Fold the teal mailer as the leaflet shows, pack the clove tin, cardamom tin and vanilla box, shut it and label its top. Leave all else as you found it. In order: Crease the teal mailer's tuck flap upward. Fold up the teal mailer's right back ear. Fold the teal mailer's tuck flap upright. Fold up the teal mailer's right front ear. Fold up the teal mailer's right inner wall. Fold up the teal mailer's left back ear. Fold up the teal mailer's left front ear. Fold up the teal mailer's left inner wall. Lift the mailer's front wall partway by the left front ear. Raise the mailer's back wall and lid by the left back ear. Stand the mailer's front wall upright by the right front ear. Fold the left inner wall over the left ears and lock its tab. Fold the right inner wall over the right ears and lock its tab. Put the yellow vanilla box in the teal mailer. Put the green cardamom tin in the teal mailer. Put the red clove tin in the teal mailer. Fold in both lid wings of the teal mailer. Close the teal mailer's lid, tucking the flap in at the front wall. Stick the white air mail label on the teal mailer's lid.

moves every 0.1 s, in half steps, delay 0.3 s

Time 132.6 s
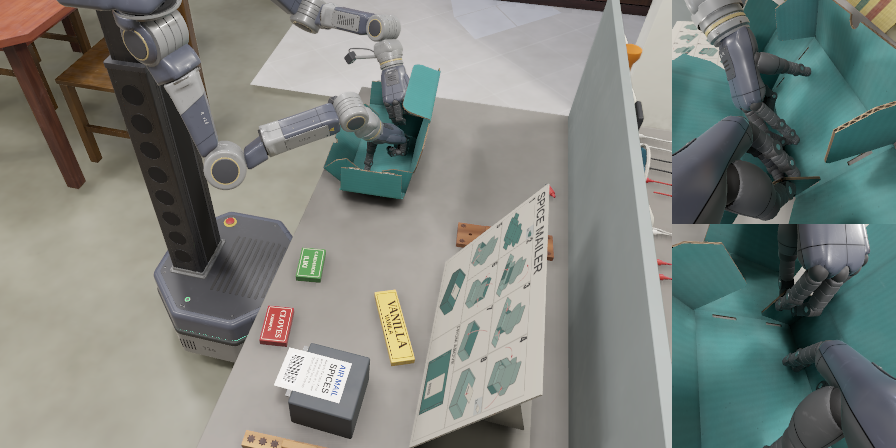C546 R525728533504600501579496562096t514487623i524604625m506607626r490540566l479539559e434696489 L535718560534594497507501600000t512462623i524452624m507450622r490458556l478459551e474683644

Rt500511503m501486502 L512526503502498505500
Rt500511503
hold
Rt501512503i500499500m501486501
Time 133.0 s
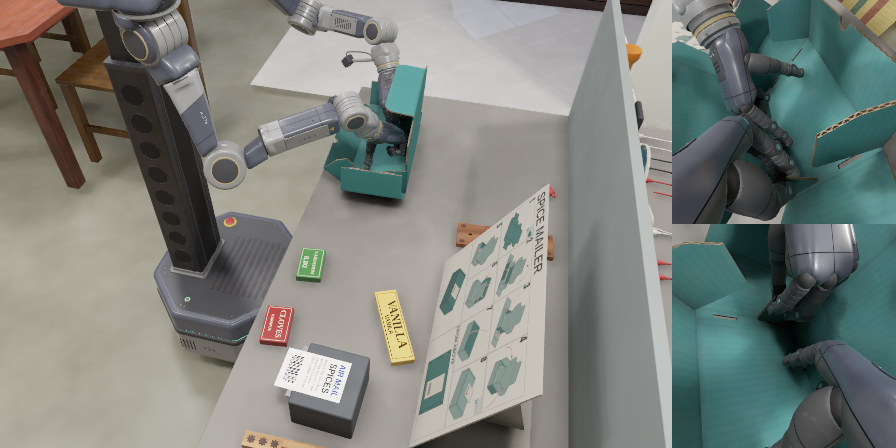C546 R524728533504600501579496562096t513487622i524604625m505607626r490540566l479539559e434696489 L534720560533594497507501600000t512462623i524452624m506450621r490457556l478458551e473684644

R496528495t501516502i500491501m501486500
R497512497t501517502i500489500
R497498497
R497490499500498504500t501514501i500490500m500487501
R499480498t501512500i500488500m500488500
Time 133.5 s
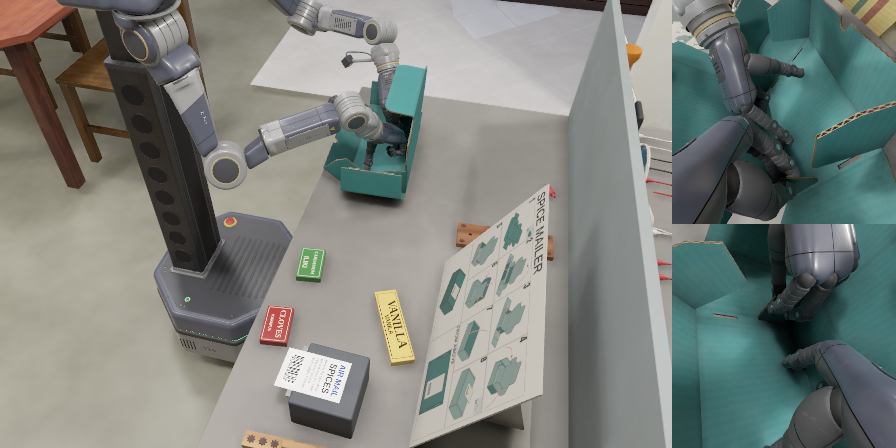C546 R524728533503600500579497562096t514489623i523602626m506607625r490540566l479539559e435696489 L534720560533594497507501600000t512462623i524452624m506450621r490457556l478458551e473685644

R499474498t500512500i500488500m500488500
R497470495500496500500t500513500i500489500m500488500
R493468490500492500500t500511500i500488500m500488500
R489464485500490500500t500509500i500488500m500488500
